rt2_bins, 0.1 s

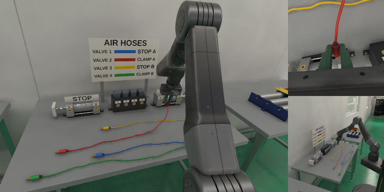R 679 112 946, 25 8 -97, -31 95 0, 15. Base. Camera -175 147 1423, 87 11 -47, 16 -98 7

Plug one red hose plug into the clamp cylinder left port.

0 134 131 119 129 129 135 255 128 128 128
